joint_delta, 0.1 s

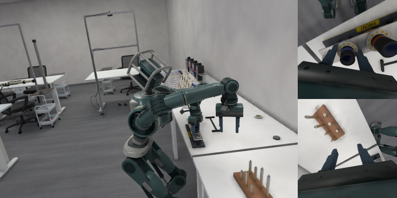R joints 140 41 -129 74 -55 97 115, 499 -315 268, 1 1 -100, -100 3 -1, 55. L joints 94 18 -86 119 -84 93 -97, 311 10 77, -1 1 -100, 31 95 0, 55. Torso joints 320. Base. Camera 460 -1242 747, -32 89 -32, 95 30 -11

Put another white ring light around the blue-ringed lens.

R500500500499500500500500 L499501499499498499498511 B500500500
